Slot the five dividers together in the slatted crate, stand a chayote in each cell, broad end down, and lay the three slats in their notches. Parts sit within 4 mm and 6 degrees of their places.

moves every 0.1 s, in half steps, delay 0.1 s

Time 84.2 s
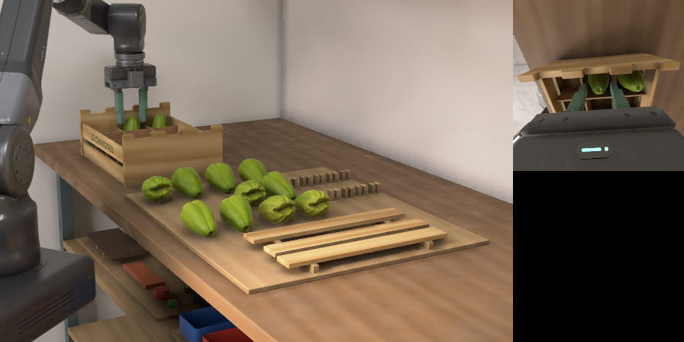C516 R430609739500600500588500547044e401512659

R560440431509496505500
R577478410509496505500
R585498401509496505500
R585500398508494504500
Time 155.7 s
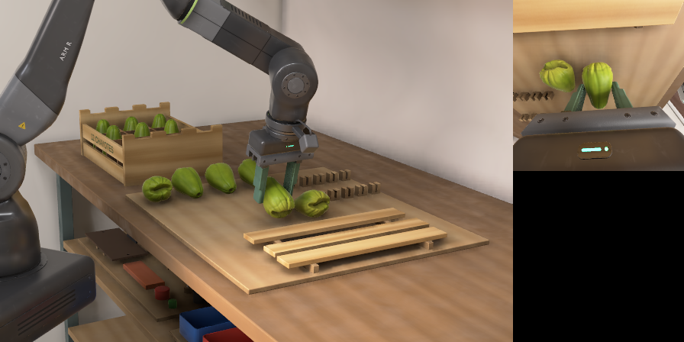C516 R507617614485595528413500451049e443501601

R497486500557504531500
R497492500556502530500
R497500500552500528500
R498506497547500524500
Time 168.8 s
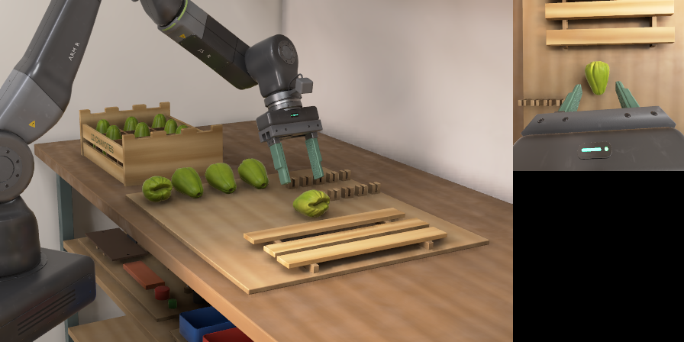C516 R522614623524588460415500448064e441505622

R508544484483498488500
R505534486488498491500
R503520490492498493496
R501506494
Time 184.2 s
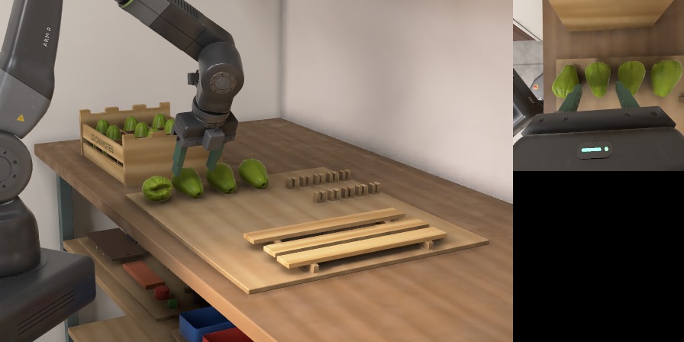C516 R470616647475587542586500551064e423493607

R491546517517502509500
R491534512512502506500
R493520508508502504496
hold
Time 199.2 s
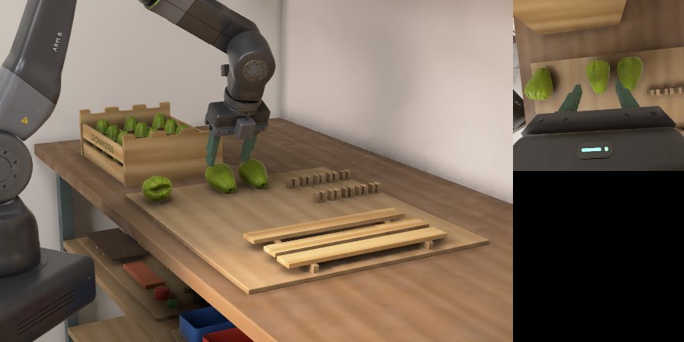C516 R486613654480589541590500544064e430496611

R489550519520496510500
R489546516519496508500
R491532512513498507500
R493518508508500504496
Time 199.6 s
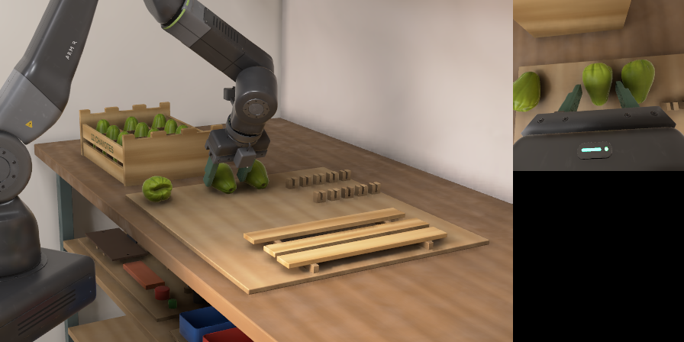C516 R484623658474581552589499546064e441502614

R495508504
hold
hold
R499498498500500500496
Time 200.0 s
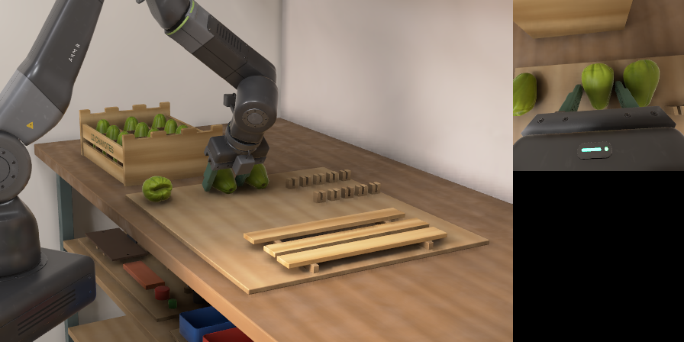C516 R484625659473580554589499546060e443504615

R499498498500500500496
R499498498500500500496
R497498500500500500496
R497498500500500500496
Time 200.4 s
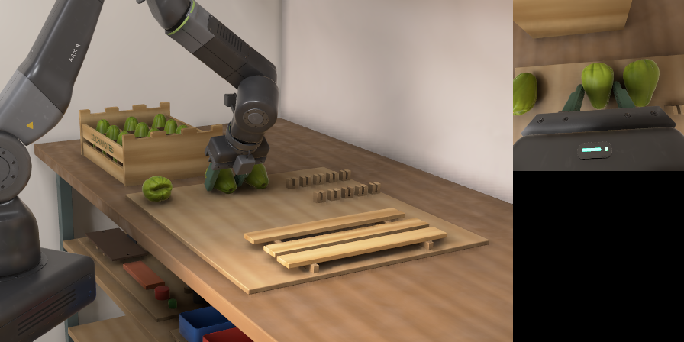C516 R484625659472580554589500546053e443504614

R497498500500500500496
hold
R497500500500500500496
R497500500500500500505
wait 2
R499496498495500496505
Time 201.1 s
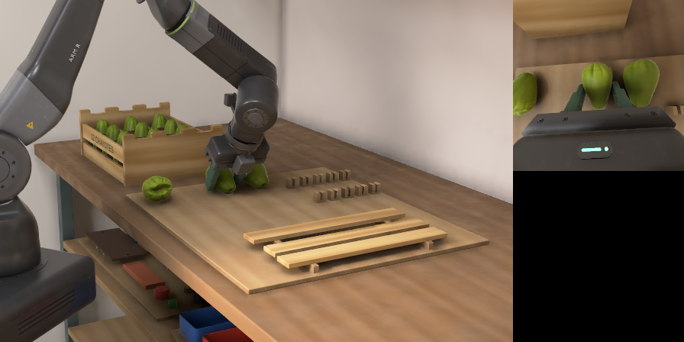C516 R484625659472580554589500546050e443504615

R499492498489500493500
R498486497479500489500
R499484493468500485500
R505482484458500479500
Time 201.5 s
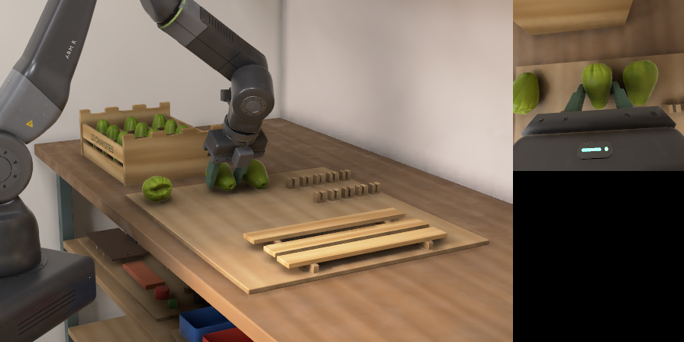C516 R484623658477587544589500546049e439502615

R512482473452500474500
R519484462449500471500
R523486452448500472500
R531486438448500472500
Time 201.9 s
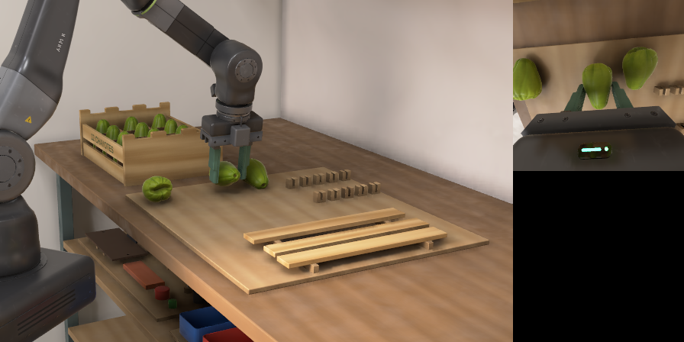C516 R487620652495599511589500546049e429498619

R534486430448500472500
R536486429448500472500
R535486427446500473500
R531486435446500473500
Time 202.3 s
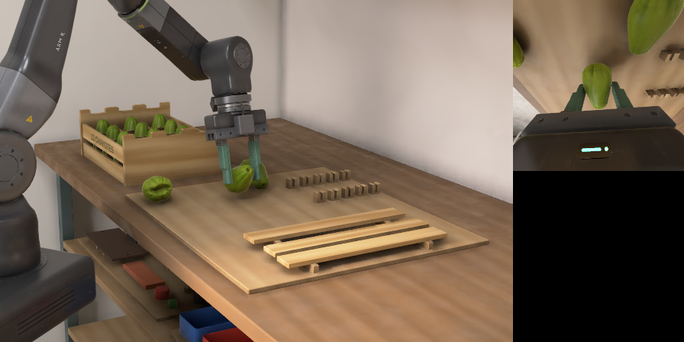C516 R495617637514595473589500546050e427498622

R525488445448500472500
R518492458448500472500
R512496470448500472500
R506502482453500476500
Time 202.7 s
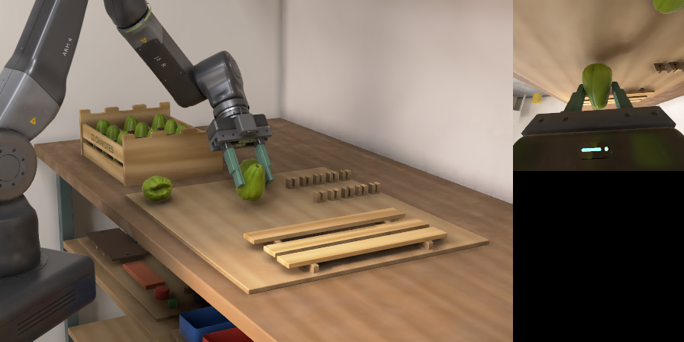C516 R500615627531574440589500546049e431502629

R502506493462500481500
R499504498475500487500
R499502498484500492516
R498500497492500496500
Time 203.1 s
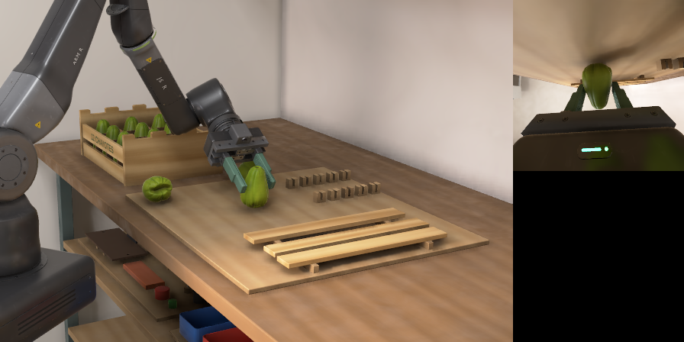C516 R501616626539552424589500546049e436510639

hold
hold
hold
R497498500507500502500
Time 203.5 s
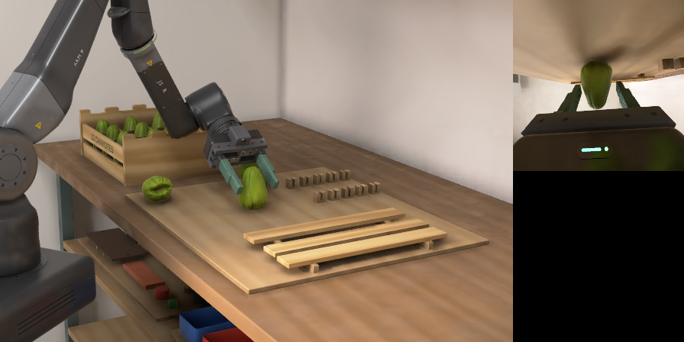C516 R501617625540550423589500546065e437512641

R497496500516500508500
R496494498531502517500
R496494501544506521500
R494494505557520524500
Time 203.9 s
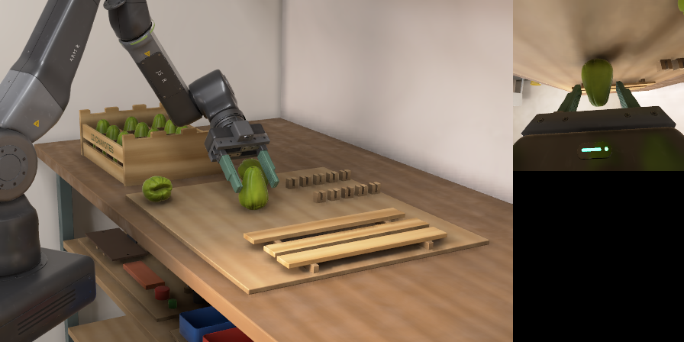C516 R501616626534565432589501545065e435507636

R493492508567538524496
R492492509573560519500
R491494512573578509500
R493494513564588501500
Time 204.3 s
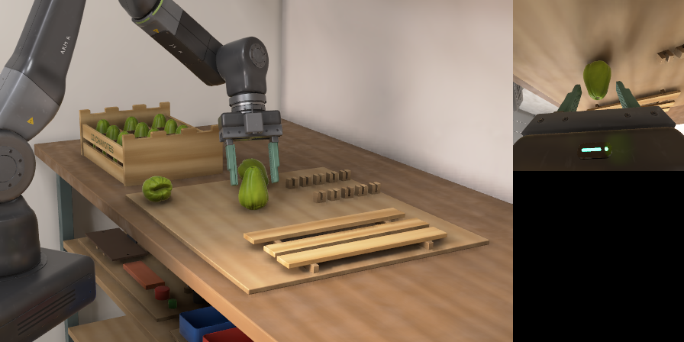C516 R499615627505594467599498512065e432500622

R496494511551590494496
R496496505531592491500
R497500502515592493496
R497502502508584497500
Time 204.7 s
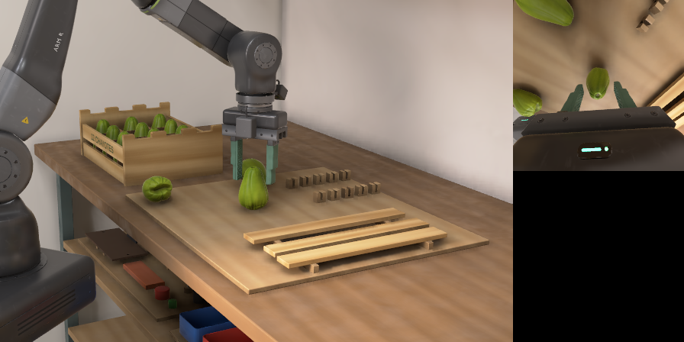C516 R499614629500600498584499446053e430497612

R497502500502574499496
R497502500500554500500
R497502500500532500500
R497502500500514500500
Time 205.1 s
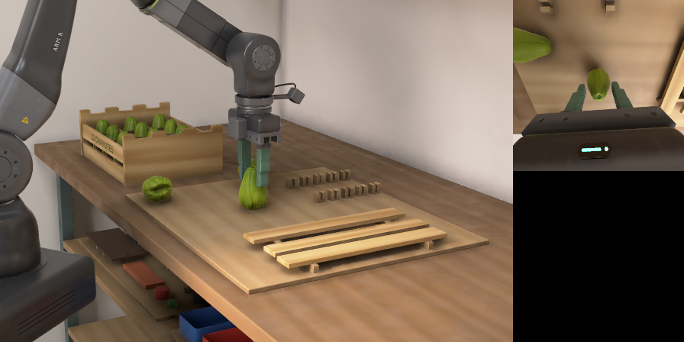C516 R499615629500600500549500413049e430496611

hold
R498498501500500500500
hold
R499498498500500500496
hold
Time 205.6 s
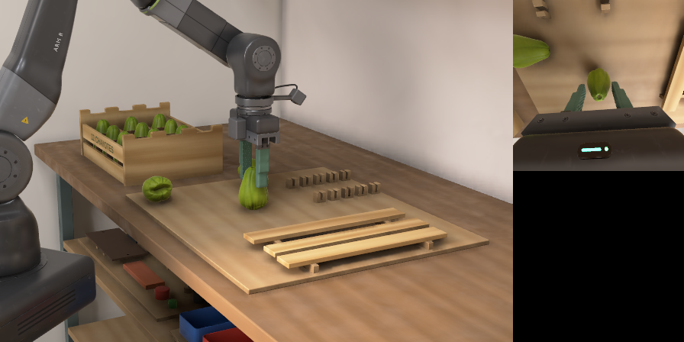C516 R499615629500600500546500411049e430497612

hold
hold
R497498500500500500496
hold
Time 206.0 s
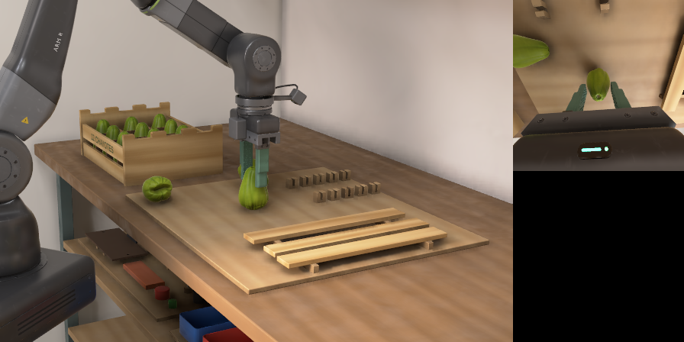C516 R499615629500600500546500411042e430497612

R497498500500500500496
hold
R498500501500500500496
hold
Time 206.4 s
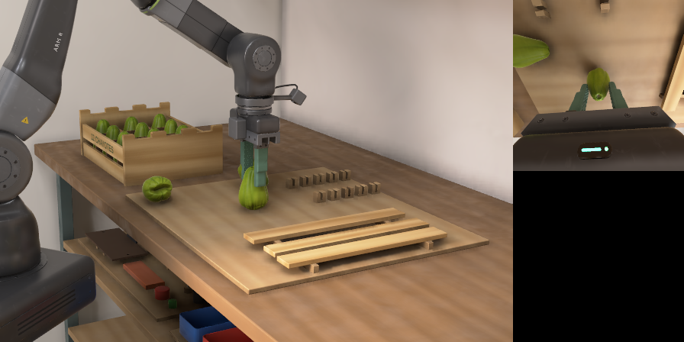C516 R499615629500600500546500411038e430497612

R497494500
R497470500502500499496
R497440500500496497496
R497410502499484498505
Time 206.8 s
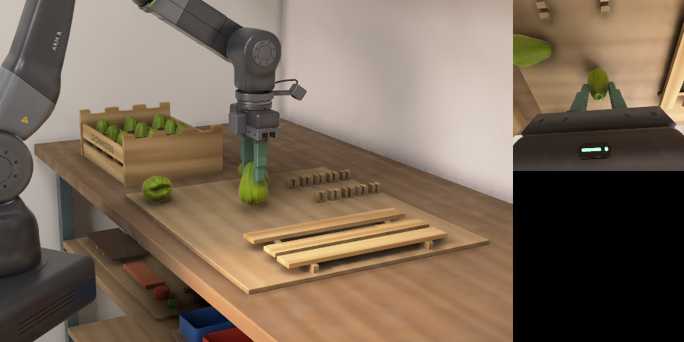C516 R499611629500600500546500411036e429496611

R493394511500468500500
R486400531500452500500
R476422551500440500500
R466452580500436500500
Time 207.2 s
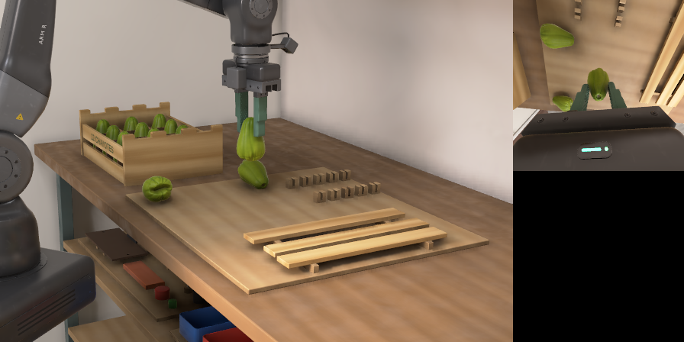C516 R497591634501600500569499428036e419492607

R456476600500438500500
R452492614500438500500
R451498616501438502500
R450502618501438502500
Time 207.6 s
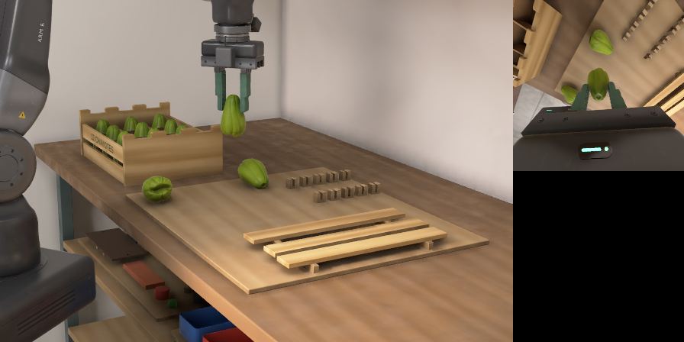C516 R488586656501600500594499467036e414491611

R448502619501440502500
R448502619500440500500
R450502618502440499500
R453502612503442500500
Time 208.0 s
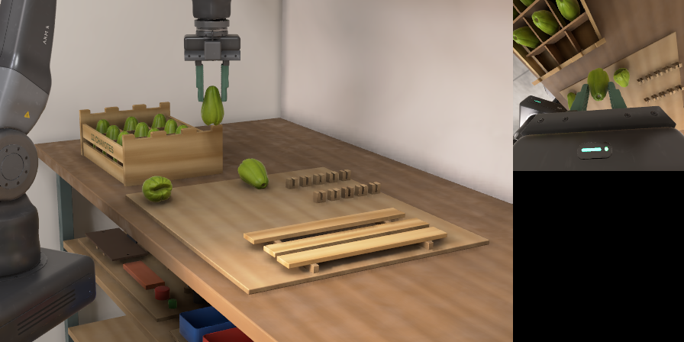C516 R477586681500600499599500512036e414494621

R458500599501448502500
R470500572501462502500
R480500543503478500500
R491500517502490499500
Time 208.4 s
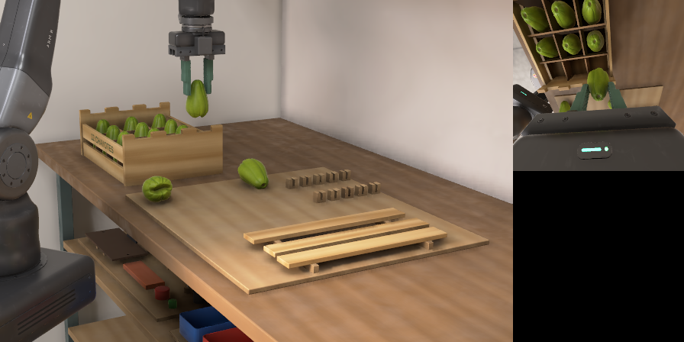C516 R469587700500600500590500545036e413498632

hold
hold
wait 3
R500498497
hold
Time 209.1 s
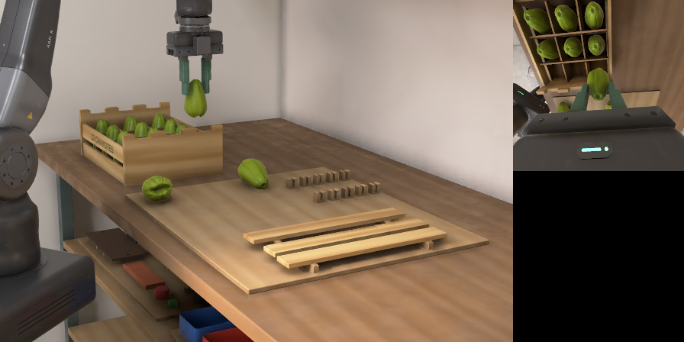C516 R469587702500600500588499547036e413498633

hold
hold
R499524498
R500550497
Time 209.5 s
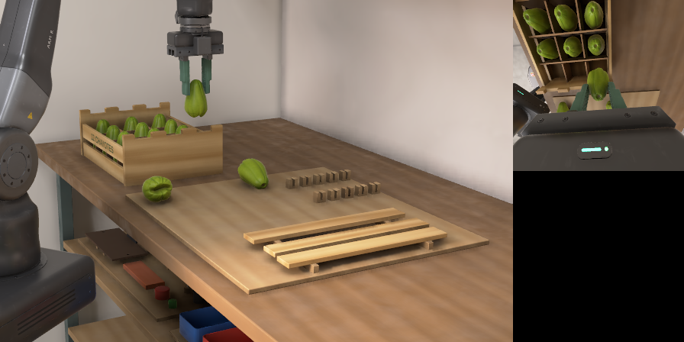C516 R469587701501600500588499547036e413498633

R502564499
R499564498
R499562498
R499558498
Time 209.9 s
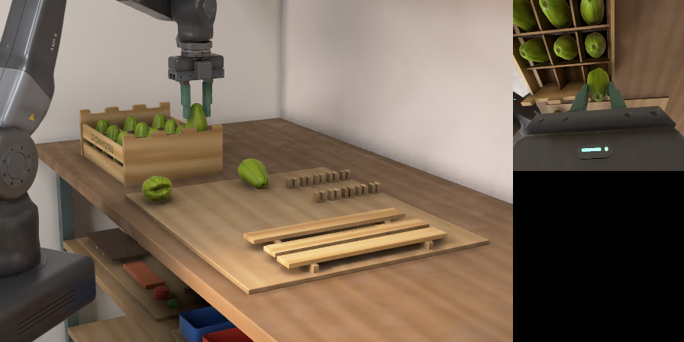C516 R469601701500600500588500547036e415501637

R499554498
R499546498
R498534497
R499522498500500500510
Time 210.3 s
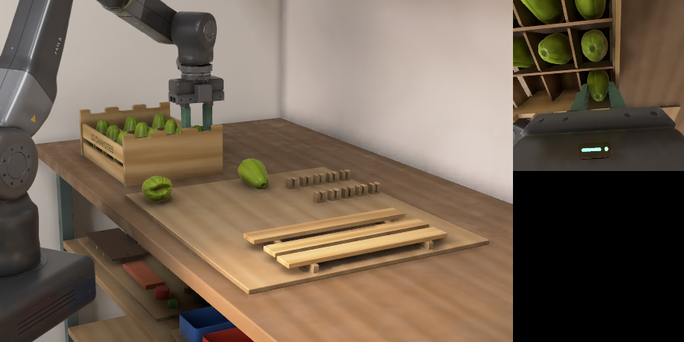C516 R469613701500600500588500547036e418504642

R499512498500500500508
hold
hold
hold
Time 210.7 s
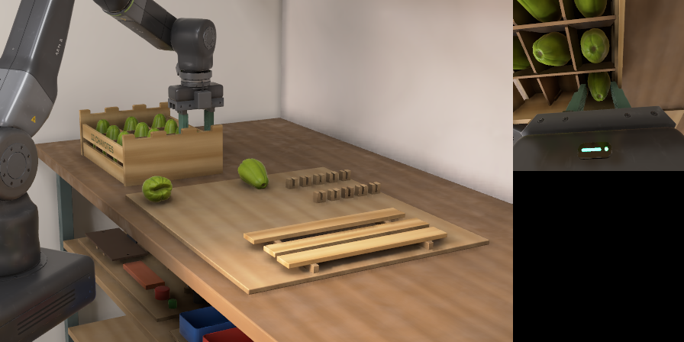C516 R469615701500600500588500547044e419505643

hold
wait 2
R499470498
R500440497501500502500
R510414487508502504500
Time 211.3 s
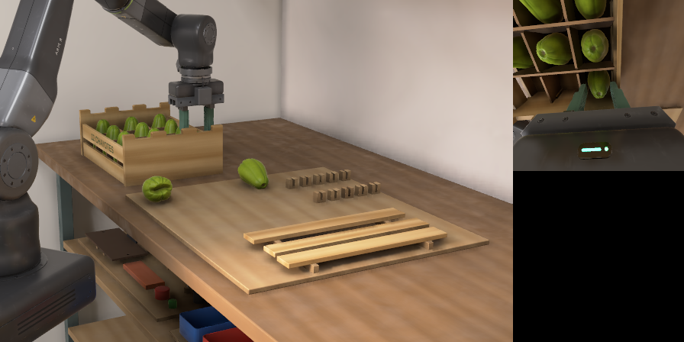C516 R469611701500600500588500547044e418504642

R524410469513504507520
R546438442517502509500
R564476420517502509500
R574500410517502509500
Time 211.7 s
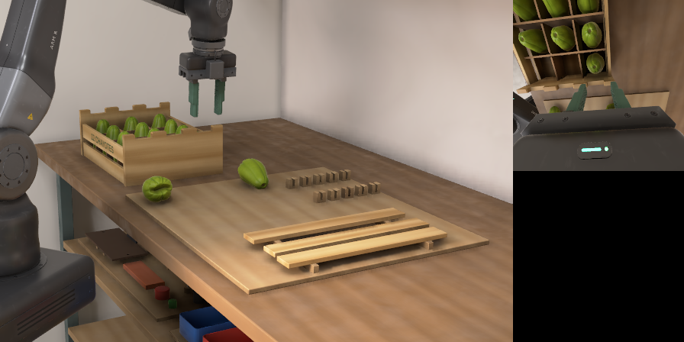C516 R476597693495599511589500545056e418498631

R574506407516502508500
R574508407516502508500
R573510408515504506500
R566520416515504506500
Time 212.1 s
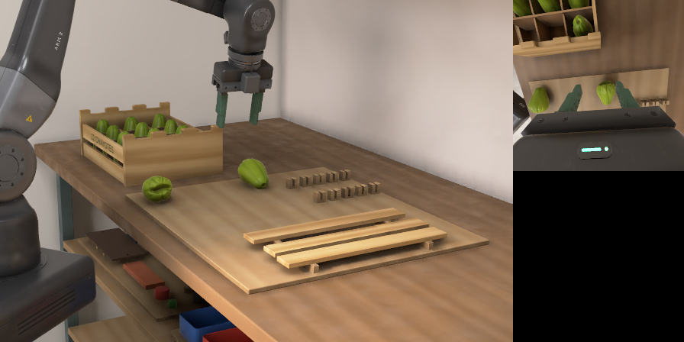C516 R493598673489597523590500544064e426497621

R554532430515502506500
R534538456512502506500
R515536481508502504500
R501520494504500502500
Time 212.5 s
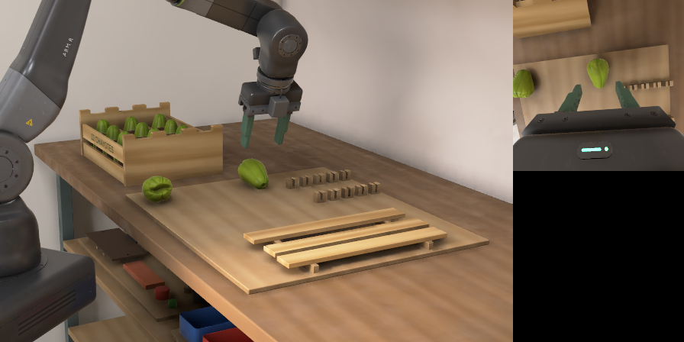C516 R503605660485593533591500542064e436500616

hold
R497498500
hold
hold
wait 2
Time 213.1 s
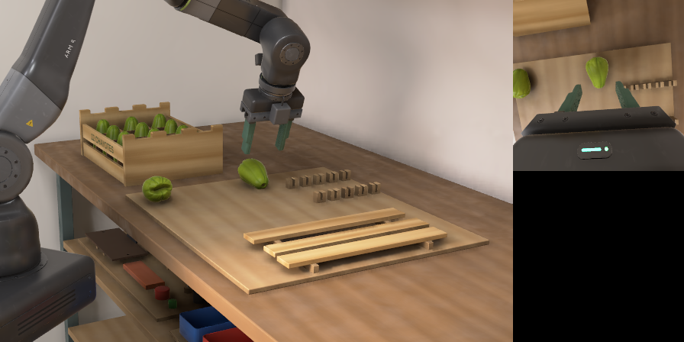C516 R504607660484593534591500542064e438501616

R496498501
hold
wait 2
R492518506508500504500
R488538514515500506500
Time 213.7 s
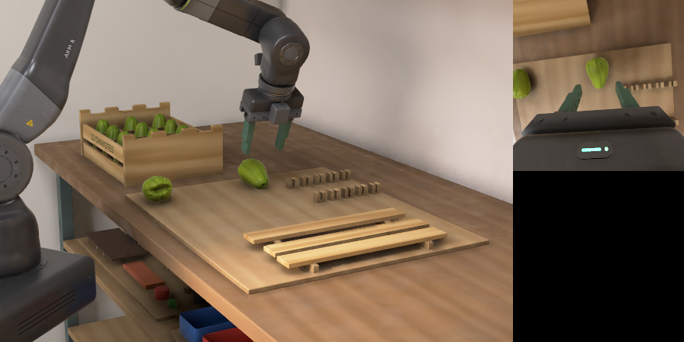C516 R503607660484593534591500542064e438501616

R489550519519498508500
R489548519522498508500
R488548517520498510500
R489544516519500508500
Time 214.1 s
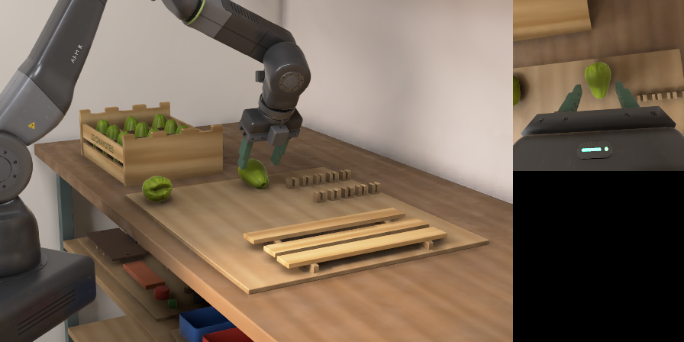C516 R501617664478586546590500543064e445506618

R491534512514500505500
R493518508508500504496
R495506504
hold
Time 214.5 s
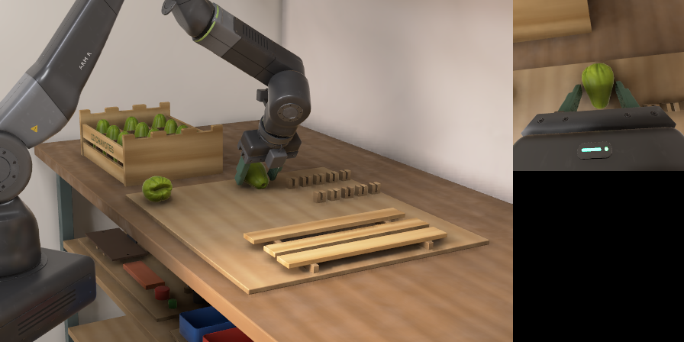C516 R500624667474580554590500543064e451510619

hold
R499498498500500500496
R499498498500500500496
R497500500502500499496
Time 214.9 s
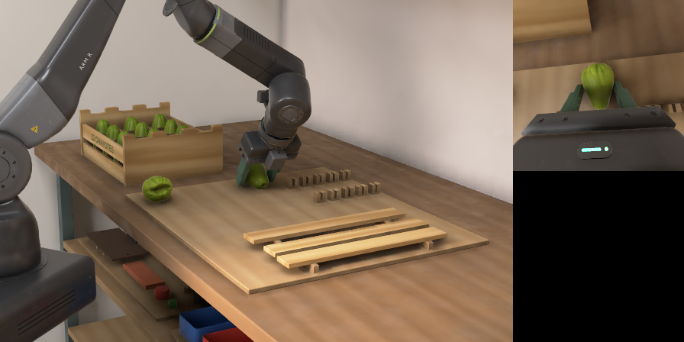C516 R500625667474580554590500543058e451510619

R497498500502500499496
R499498498500500500496
R499498498500500500496
hold
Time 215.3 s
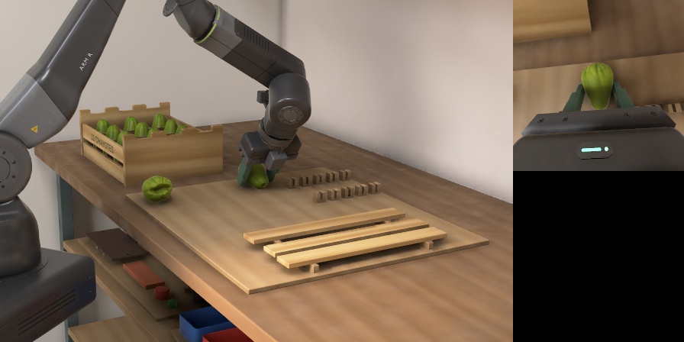C516 R500625667474580555590500543052e451511619

R497498500500500500496
R497498500500500500505
hold
R497498500499500498500
R499496498495500496500
R498492497489500496505
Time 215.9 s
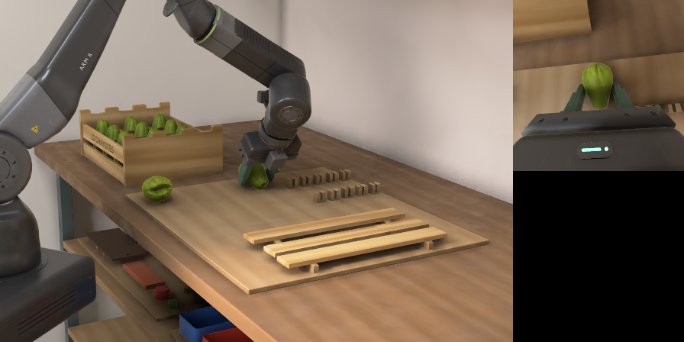C516 R500625667474580554590500543050e451510619

R499486496480500490500
R499482493468498485500
R505482484458498479500
R510482474450500475500
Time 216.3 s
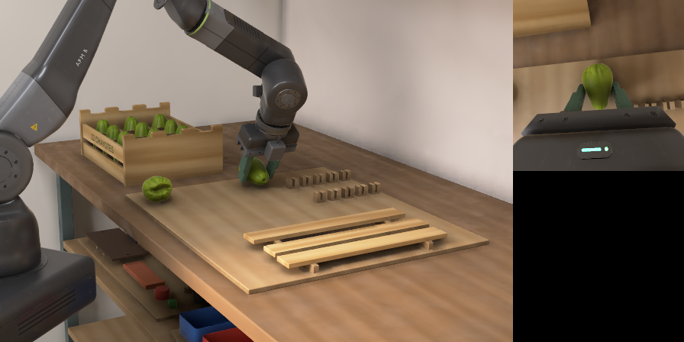C516 R500623666480589541590500544050e446507621

R519482462448500472500
R525484450448500472500
R531486438448498475500
R534484430446498473500
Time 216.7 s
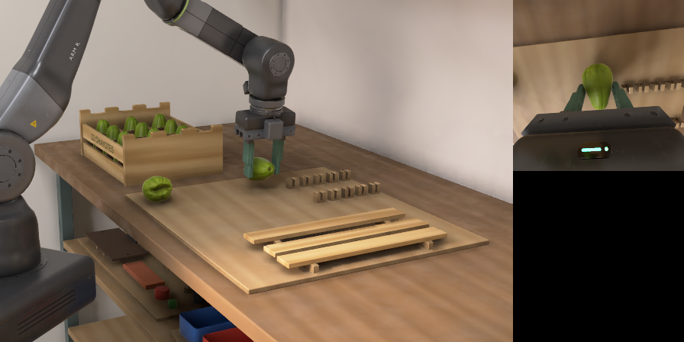C516 R504620658497600506590500544050e438504625

R535486427446498473500
R533486429448498472500
R530488434448500472500
R527486444448500472500
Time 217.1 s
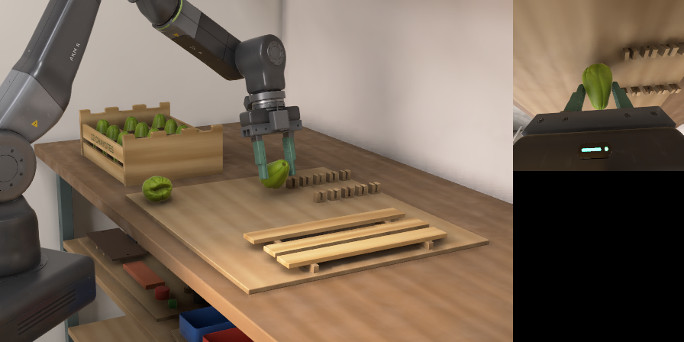C516 R512617644516593468589500546050e438506629

R520490457446500473500
R512496470446498473500
R505502484453498476500
R501504494461500479500
